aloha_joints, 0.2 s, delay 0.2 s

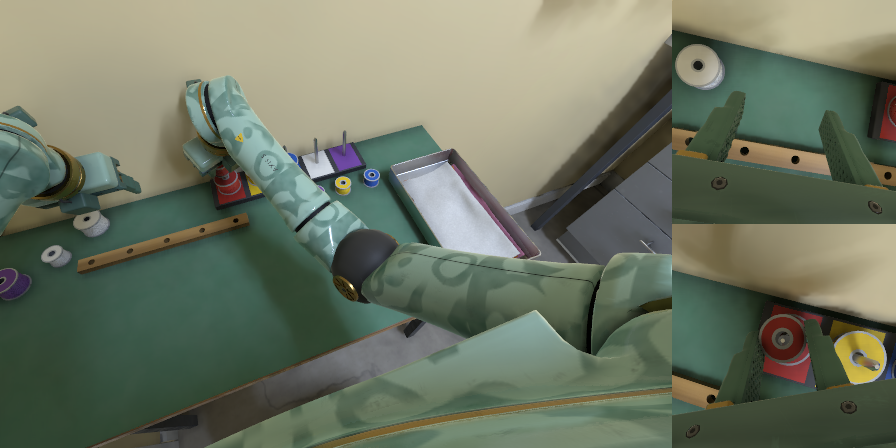R joints 49 -22 -16 68 145 99 147, 624 49 83, 45 22 -87, 46 -89 1, 34. L joints 51 35 -39 105 71 -111 76, 584 228 119, 50 -1 -87, 0 -100 1, 63. Torso joints 302. Base. Head -20 57. Camera 145 -24 524, 51 -19 -84, -35 -94 0
[0.889, 0.605, -0.684, 1.825, 1.234, -1.932, 1.331, 0.57, 0.851, -0.387, -0.287, 1.184, 2.528, 1.727, 2.569, 0.31, 0.302, 0.000, 0.000, 0.000, -0.353, 1.001]

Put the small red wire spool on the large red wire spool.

[0.890, 0.605, -0.684, 1.825, 1.234, -1.932, 1.330, 0.57, 0.842, -0.369, -0.310, 1.166, 2.564, 1.685, 2.601, 0.22, 0.302, 0.000, 0.000, 0.000, -0.354, 1.001]
